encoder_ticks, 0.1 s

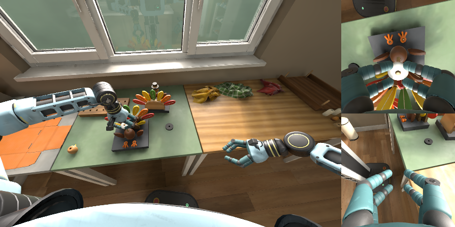R joints 78 95 -108 124 127 -49 2, 323 -231 134, 2 73 -69, 100 -1 2, 23, tips 19 -20 131, 19 20 131, -19 20 131, -19 -20 131. L joints 86 68 -98 117 -97 79 141, 420 268 139, 2 -1 -100, -3 100 -1, 16, tips 19 16 108, 19 -16 108, -19 -16 108, -19 16 108. Torso joints 690. Base. Camera 128 7 634, 62 6 -78, 9 -100 0
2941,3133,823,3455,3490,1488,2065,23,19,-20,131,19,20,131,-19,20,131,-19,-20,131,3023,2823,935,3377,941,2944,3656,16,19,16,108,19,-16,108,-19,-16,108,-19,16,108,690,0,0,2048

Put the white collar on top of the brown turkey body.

2943,3136,826,3458,3490,1484,2069,23,19,-20,131,19,21,131,-19,19,131,-19,-19,131,3015,2809,891,3358,918,2897,3658,1,19,14,107,19,-12,106,-19,-12,106,-19,12,106,688,0,0,2048
